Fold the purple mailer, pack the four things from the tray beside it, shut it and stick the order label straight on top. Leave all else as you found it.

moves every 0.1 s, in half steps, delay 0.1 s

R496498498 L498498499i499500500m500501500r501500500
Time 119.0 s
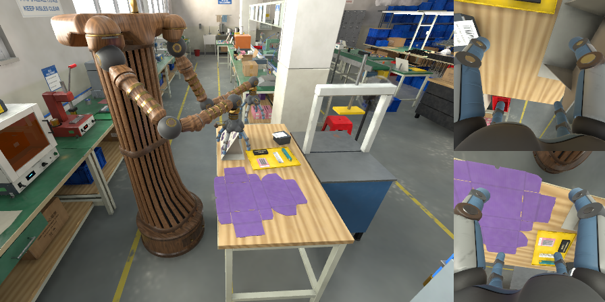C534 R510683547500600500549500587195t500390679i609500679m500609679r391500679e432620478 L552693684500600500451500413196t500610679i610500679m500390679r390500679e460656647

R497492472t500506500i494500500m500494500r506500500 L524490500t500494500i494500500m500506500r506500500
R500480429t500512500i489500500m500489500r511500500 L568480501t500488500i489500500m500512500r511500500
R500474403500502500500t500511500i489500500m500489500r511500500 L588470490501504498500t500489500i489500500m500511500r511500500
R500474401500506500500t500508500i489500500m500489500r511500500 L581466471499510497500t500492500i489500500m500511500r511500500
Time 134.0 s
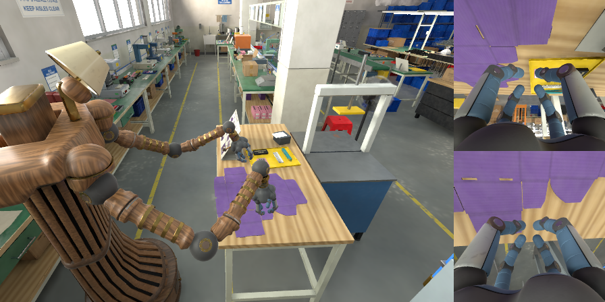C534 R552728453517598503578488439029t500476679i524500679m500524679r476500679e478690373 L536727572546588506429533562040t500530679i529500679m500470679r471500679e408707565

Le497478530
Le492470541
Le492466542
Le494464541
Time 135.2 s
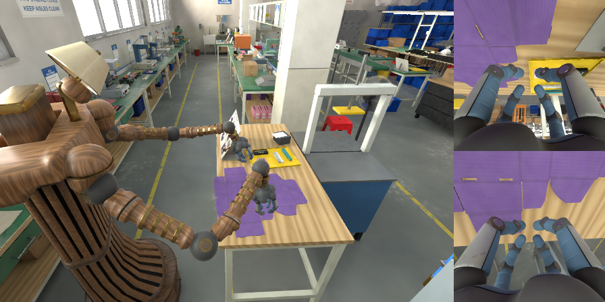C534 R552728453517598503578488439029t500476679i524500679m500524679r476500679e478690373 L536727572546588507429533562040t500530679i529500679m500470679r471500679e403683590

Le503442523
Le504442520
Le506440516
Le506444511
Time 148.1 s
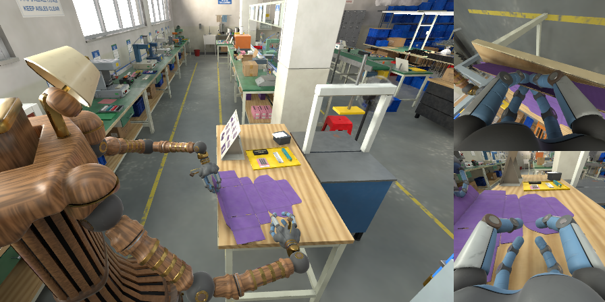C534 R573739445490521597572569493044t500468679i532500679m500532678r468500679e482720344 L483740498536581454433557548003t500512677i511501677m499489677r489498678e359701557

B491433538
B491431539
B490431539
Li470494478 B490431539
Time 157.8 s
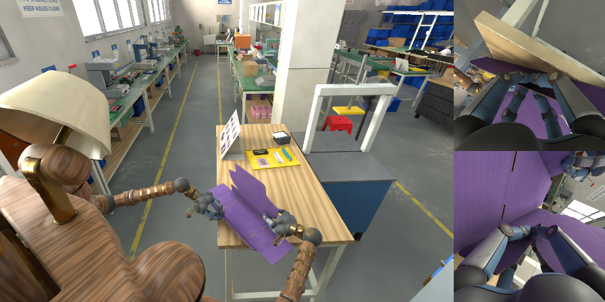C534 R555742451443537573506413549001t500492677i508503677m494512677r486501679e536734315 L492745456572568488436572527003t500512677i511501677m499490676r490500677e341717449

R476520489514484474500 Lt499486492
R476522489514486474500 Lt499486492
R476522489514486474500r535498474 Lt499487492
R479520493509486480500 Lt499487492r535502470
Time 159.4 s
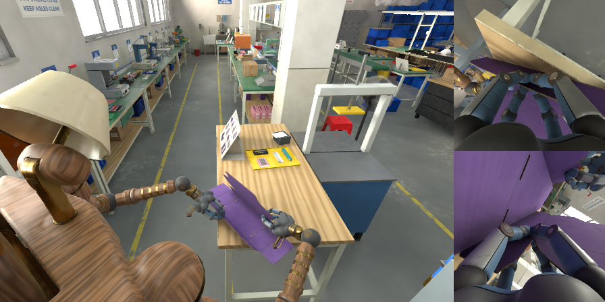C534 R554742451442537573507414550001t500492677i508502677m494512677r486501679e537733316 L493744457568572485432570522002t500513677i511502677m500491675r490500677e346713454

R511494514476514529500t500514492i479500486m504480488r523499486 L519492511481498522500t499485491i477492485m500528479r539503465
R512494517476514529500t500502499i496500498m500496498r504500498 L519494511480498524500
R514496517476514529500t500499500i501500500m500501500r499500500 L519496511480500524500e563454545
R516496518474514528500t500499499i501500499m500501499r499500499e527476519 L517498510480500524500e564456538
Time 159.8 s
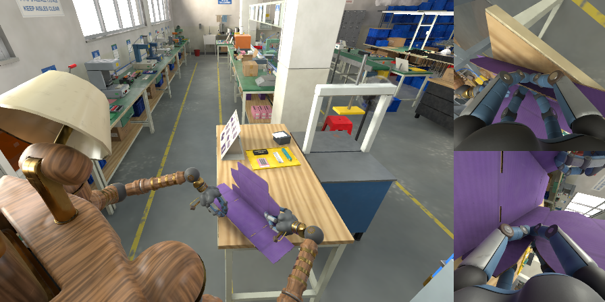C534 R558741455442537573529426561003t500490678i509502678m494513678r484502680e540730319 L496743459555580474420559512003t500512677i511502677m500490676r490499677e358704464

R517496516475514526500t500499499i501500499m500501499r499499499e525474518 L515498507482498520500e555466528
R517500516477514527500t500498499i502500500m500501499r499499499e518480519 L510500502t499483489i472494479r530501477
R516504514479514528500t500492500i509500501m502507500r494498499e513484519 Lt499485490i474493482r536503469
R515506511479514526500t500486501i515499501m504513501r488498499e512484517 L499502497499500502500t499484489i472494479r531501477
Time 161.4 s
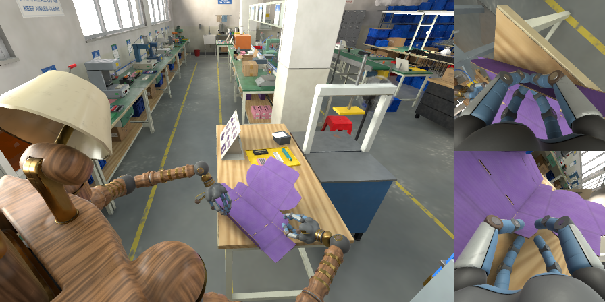C534 R584744444441538572570480568037t500472679i528500679m500529679r471500679e552720319 L499742460546582467414551507002t500512677i511502677m500490676r489498677e364700467

R522498495514480474500
R520500494517480473500
R521500497517480473500t500504501i495500500m500495500r505500500
R521500497514480474500i494500500
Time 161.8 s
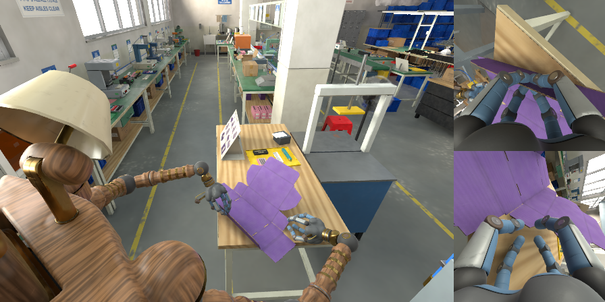C534 R590745442439541567552457574037t500472679i528500679m500528679r471500679e557712324 L499742460546582467414551507003t500512677i511502677m500490676r489498677e364700467

R522496495514480474500t500505500i494500500m500495500r506500500
R520498494516482474500t500506500i494500500m500494500r506500500
R518498495515484478500t500506500i494500500m500495500r506500500
R508498497506492487500t500506500i493500500m500494500r506500500
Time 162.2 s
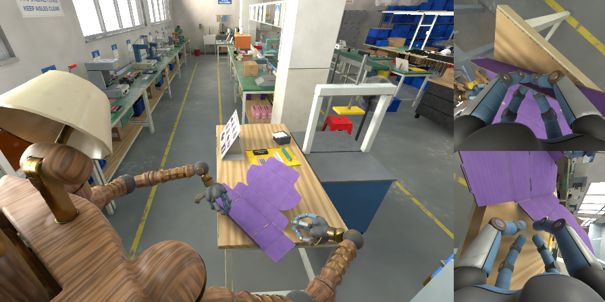C534 R596745441438546563531440574023t500479679i521500680m500522679r478500679e561706328 L499742460546582467414551507003t500512677i511502677m500490676r489498677e364700467

R500498500t500506499i493500499m500494499r506500499
Rt500506499i493500499m500494499r506500499
R496498498500500500500t500505500i493500499m500494500r506500500 Lt499485491i472492479
Rt500504500i494500500m500495500r505500500
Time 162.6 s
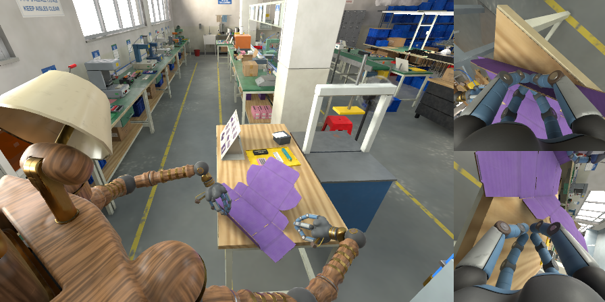C534 R597745441438547563527438574009t500487679i513500679m500515679r485500679e561706328 L499742460546582467414551507002t500512677i511502677m500490676r489498677e364700467

Rt500505500i494500500m500495500r505500500
R494508513499500497500t500506499i494500499m500494499r507500499
R488528541495498496500t500506499m500493499 L498504499
R479534556495498496500t500505497i491499495m500492496r508500496 L500506500
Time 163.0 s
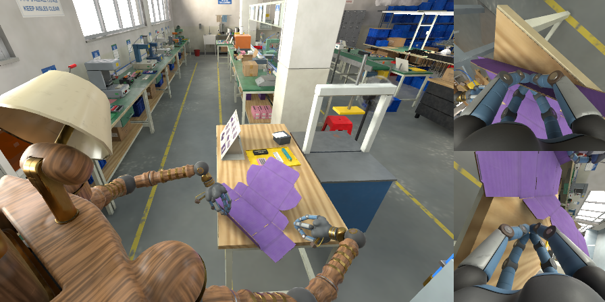C534 R596747443438548562526438574004t500489680i511501681m500513681r488500681e561704332 L499742460546582467414551507002t500512677i511502677m500490676r489498677e364700467

R471518553t500507496i490499494m500491495r509500495 L500508500
R470498528499502497500i490499495m500491495e495504506 L498508499
R469480495497504497500t500507497
R469470468495504496500t500506497i491500496
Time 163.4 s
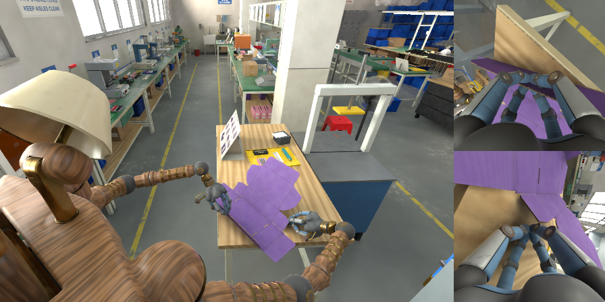C534 R590750451439551561525439575003t500489680i510501681m500512681r489500681e560706333 L499743460546582467414551507002t500511677i511501677m500489676r490498677e364700467

R465468462495504496500i491500495
R460470466495506496500
R455474473494506493500i492499495r508500496 Lt499486492i471492479
R450476479494504493500m500492496
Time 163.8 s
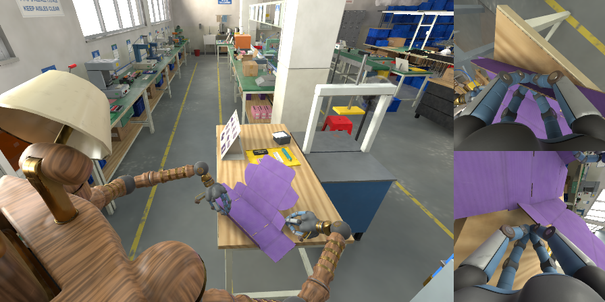C534 R583744444444556561526441577003t500490680i510501681m499512681r489500681e556716319 L499743460546582467414551507002t500511677i511501677m500489676r490498677e364700467

R444478487494504495500t500505497e485524471
R443480496493506497500i492500496e486520478 L500508500
R442484502494506495500m499492496r508501496e484518486
R445488510494508495500r507501496
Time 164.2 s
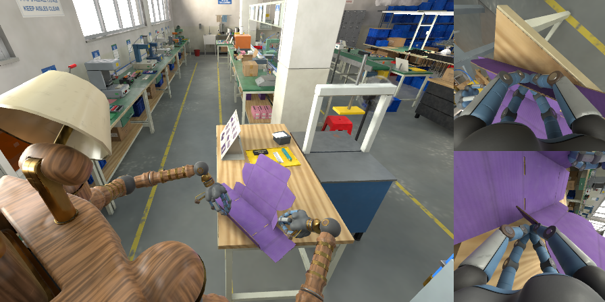C534 R572740442450561561527444578003t500489680i510501681m499512681r489500681e552721313 L499743460546582467414551507002t500511677i511501677m500489676r490498677e364700467

R444494516494514495500t500505497
R446500521494518495500i493501496r507500496
R450504528493524497500m499493496
R455506536493530497500t500504497r507500496
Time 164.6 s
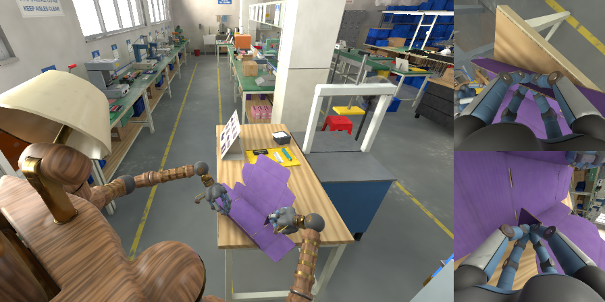C534 R561739446460567563534447578003t500489680i510501681m499512681r488500680e546727313 L499743460546582467414551507002t500511677i511501677m500489676r490498677e364700467

R459512541491532496500m500493496e478518514
R469516543491532496500e485512519
R478518547493532497500e485508528
R486520549493530497500i494501496m500494496e489502534
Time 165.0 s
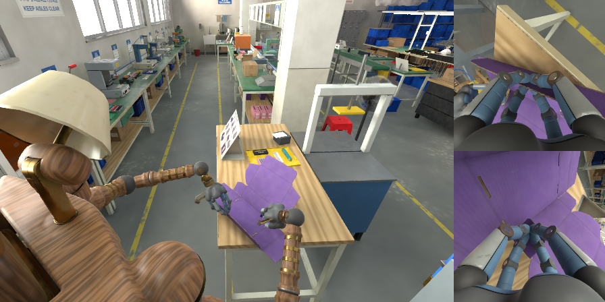C534 R554743456477572566551451571003t500489679i510501680m499512680r489500680e542730317 L499743460546582467414551507002t500511677i511501677m500489676r490498677e364700467

R496524547495522497500
R500514524m499494496r506500496
R497486479504492500500
R495466443508478502500
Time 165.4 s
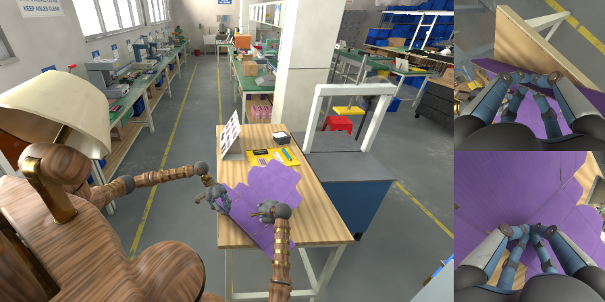C534 R553746463486574566558453566004t500489679i511501680m499512680r489500680e541730320 L499743460546582467414551507002t500511677i511501677m500489676r490498677e364700467

R504462429510474502500
R512470426509474504500
R524478425507476503500e508498455
R530480426508478506500t500503498e511496457
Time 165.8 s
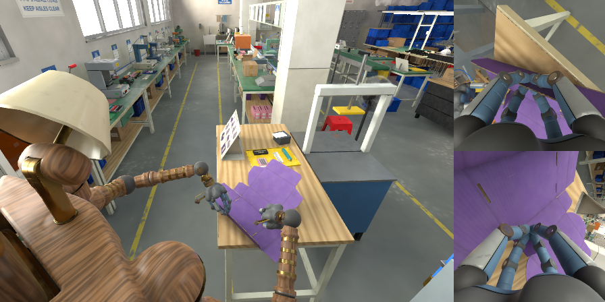C534 R554739448473569567547449572004t500489679i510501680m499512680r488500680e540732310 L499743460547582467414551507002t500511677i511501677m500489676r490498677e364700467

R532482425508478506500e509496460 Lt500487492i471492478
R523490421506482505500m499494497e495506458
R506502410505494503500e464526450
R490512403504502502500
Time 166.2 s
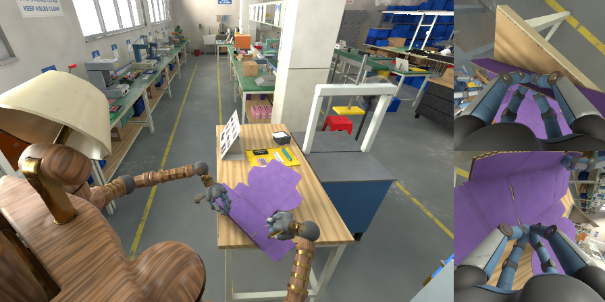C534 R559736431463564567539446574004t500489679i510501680m499512680r488500680e536735299 L499743460546582467414551507002t500511677i511501677m500489676r490498677e364700467

R483516402503506503500i495500497
R476520408501506503500r506499497
R462524416
R446526431497502501500e398542497
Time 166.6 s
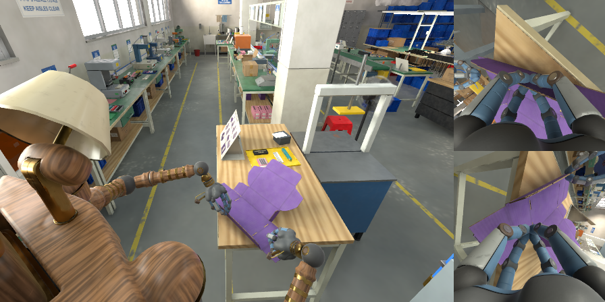C534 R555740411466562571544444570004t500489679i511501680m499512680r488500680e514746292 L499743460546582467414551507002t500511677i511501677m500489676r490498677e364700467

R439526452494502499500m499495497
R436524466
R438520476495498497500
R444518487495498497500r505500497
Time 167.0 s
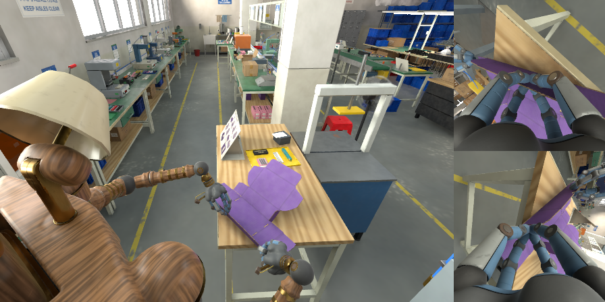C534 R542745401468563570545445570004t500489679i511501680m499512679r488500680e489754301 L499743460546582467414551507002t500511677i511501677m500489676r490498677e364700467

R445516495
R449516510496498500500e429502553
R454514529i495501497e466500515
R470508528e494500495 Lt500488492i470491477
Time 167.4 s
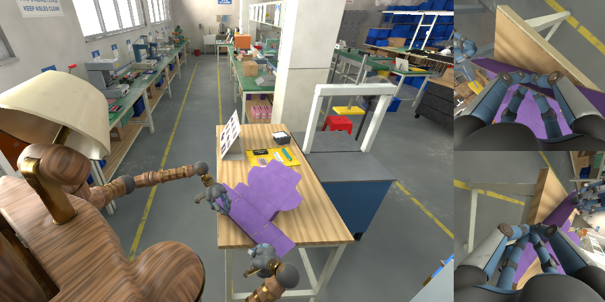C534 R531749402468565569544446571004t500489679i511501680m499512679r488500679e472755314 L498743460547582467414551507002t500511677i511501677m500489676r490498677e364700467

Rt500498500i502501500m499502500r498500500e504500495
Rt500501500i500501500m499498500r502500500
Rt500501500
R498500499t500501499
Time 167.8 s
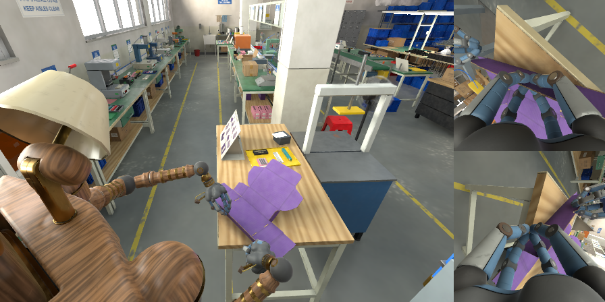C534 R529750405468566568544447572006t500488679i512502680m498513680r487500680e472755314 L499743460547582467414551507003t500511677i511501677m500489676r490498677e364700467

Ri500500499m499498499r502500499
Rt500501498i497501497m499496496r504500496
R501502498t500501498
Rt500501498
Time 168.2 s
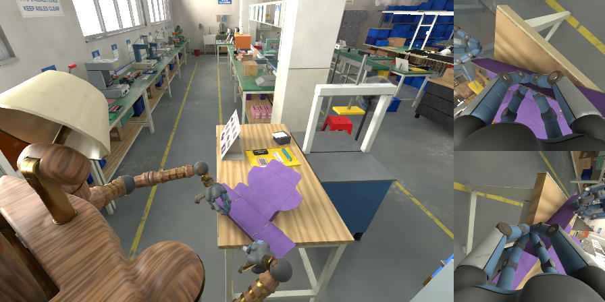C534 R528750405468566568544447572005t500488678i512502679m498512679r488500679e472755314 L499743460547582467414551507003t500511677i511501677m500489676r490498677e364700467

Ri497501498
hold
Rr504501498
R504498500
R519492507500496500500
R534488511500492500500
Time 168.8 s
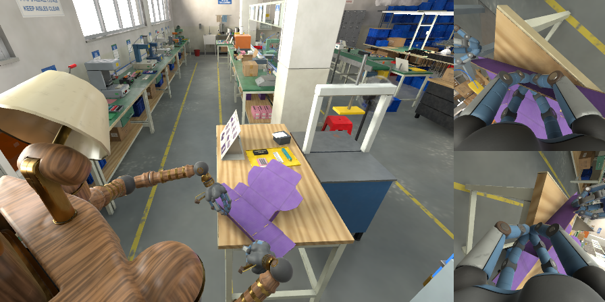C534 R529750406467566568544447572005t500488677i511502678m498512678r488500678e477755310 L498743460547582467414551507003t500511677i511501677m500489676r490498677e364700467

R545486516498490499500e629486440
R546482524500490500500e631476455
R541478536502488501500e629468465
R534480542502490501500e617462479
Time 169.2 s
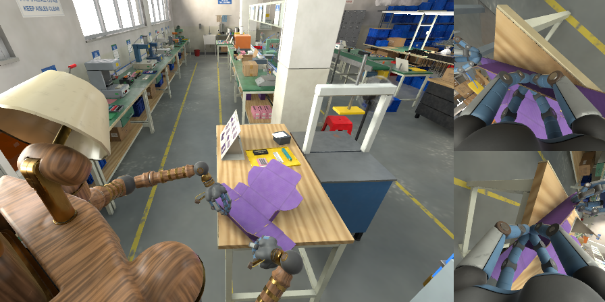C534 R538746410462567564538448576005t500488677i511502678m498512678r488500678e506750299 L499743460547582467414551507003t500511677i511501677m500489676r490498677e364700467

R525482547501490498500
R519484550501490498500
R511484553500488500500
R502486554500488500500
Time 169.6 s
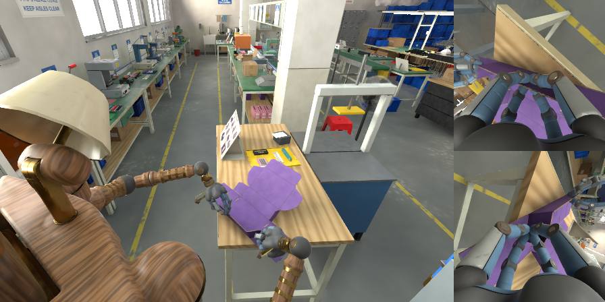C534 R544743421457567560530448580005t500488677i511502678m498512678r488500678e526741301 L499743460547582467414551507003t500511677i511501677m500489676r490498677e364700467

R491490553501484498500
R483492552500478496500
R475494550496474494500m500497498
R466498546496474494500i497502499e554454551
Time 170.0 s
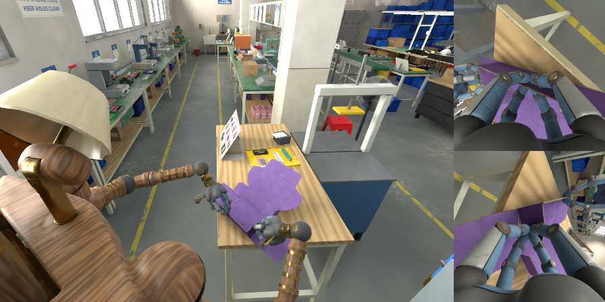C534 R541741432450569552517449584005t500487677i511501678m498512678r488500678e539733310 L499743460547582467414551507003t500511677i511501677m500489676r490498677e364700467

R457502540496472494500
R453504531496472494500
R449506520496476494500 Lt500489493i469491476
R449510510498482495500
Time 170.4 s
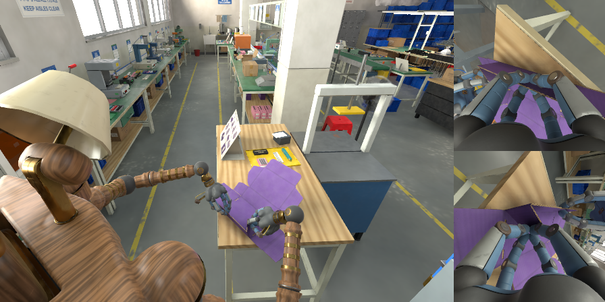C534 R532742440443573538497452588006t500488677i511502678m498513678r488500678e546726320 L499743460547582467414551507003t500511677i511501677m500489676r490498677e364700467

R484502501501496498500
R537486495503514503500
R567480484506526507500
R570482473507530508500e490518456
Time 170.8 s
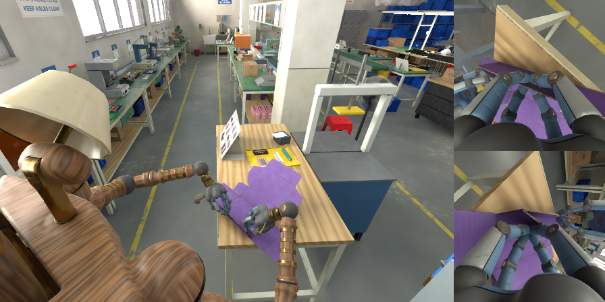C534 R533741440444573539498452587006t500488677i511502678m498513678r488500678e545727318 L499743460547582467414551507003t500511677i511501677m500489676r490498677e364700467

R563486463509532509500e478526448
R559490457509534509500e463534446
R554494454509534509500e455538450
R555494453511532509500
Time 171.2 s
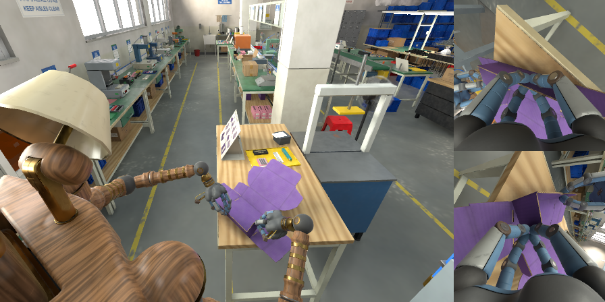C534 R547738432451566557522446581006t500488677i511502678m498513678r488500678e537734306 L499743460547582467414551507003t500511677i511501677m500489676r490498677e364700467

R550498439509522509500
R541504420507508508500
R538508408508500506500
R537510405508496506500
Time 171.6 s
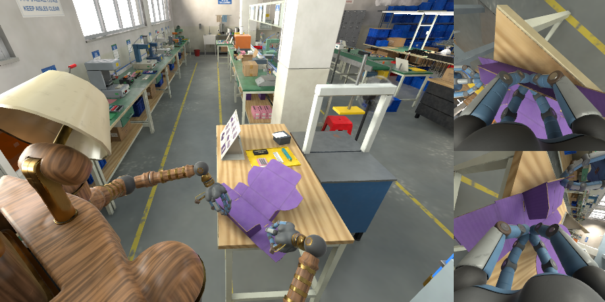C534 R558738418456559568536443573006t500488677i511502678m498513678r488500678e526741297 L499743460547582467414551507003t500511677i511501677m500489676r490498677e364700467

R536518407510494507500e479510464
R537528411511494509500e482508467
R537540416511494509500e483506475
R536550422511492509500
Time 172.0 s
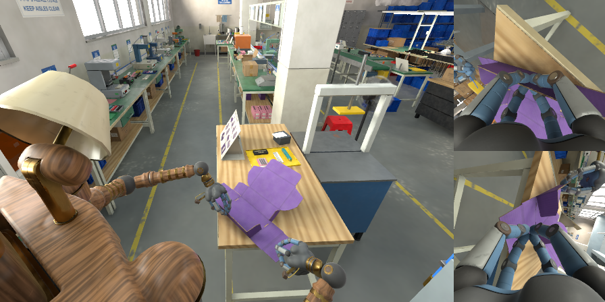C534 R566742398451550572538438569006t500488677i511502678m498513678r488500678e520744290 L499743460547582467414551507003t500511677i511501677m500489676r490498677e364700467

R525540446507494508500
R511518476503496503500
hold
hold
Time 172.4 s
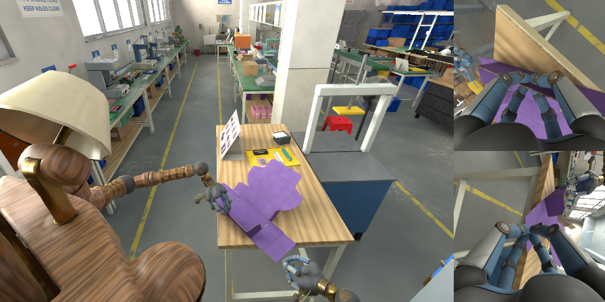C534 R570749388447543573539436567006t500488677i511502678m498513678r488500678e519744289 L499743460547582467414551507003t500511677i511501677m500489676r490498677e364700467

R497498501
hold
hold
R497498501
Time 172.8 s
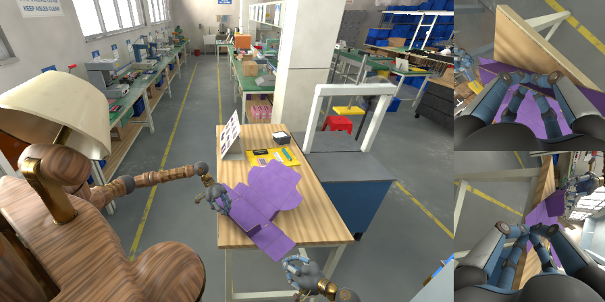C534 R570749389446544572538437567006t500488677i511502678m498513678r488500678e519744289 L499743460547582467414551507003t500511677i511501677m500489676r490498677e364700467

hold
hold
R500498500
hold
hold
hold
hold
Lt500489494i469490475
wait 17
L498508499
L496508498 B501501499
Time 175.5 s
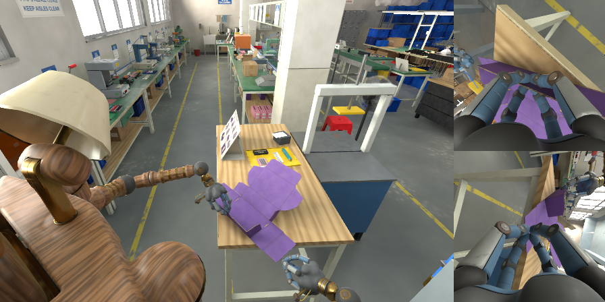C534 R570749389446544572538437567006t500488677i511502678m498513678r488500678e520744289 L499743460547582467414551507003t500511677i511501677m500489676r490498677e364700467

B502502497
R497498501 L495508496499498502500 B502503496
R497498503500498500500 L494508495 B502504495
R497498503500496500500 L494508495499498502500 B503505494
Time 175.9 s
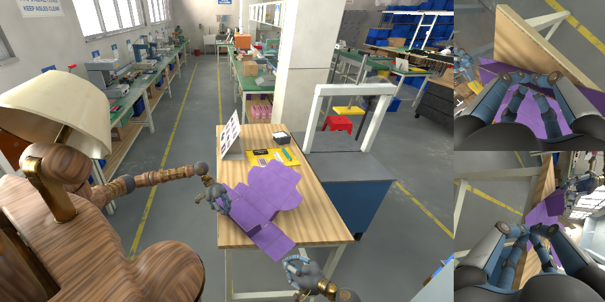C534 R570749389447544572539437567006t500488677i511502678m498513678r488500678e519744289 L499743460547582467414551507003t500511677i511501677m500489676r490498677e364701468

L494508495 B504506493
R498500504500498500500 L493508492498498504500 B504507493
R498500504500496500500 L491508491498496504500 B505508492
R498498504500496500500 L489508491499496502500 B505508491
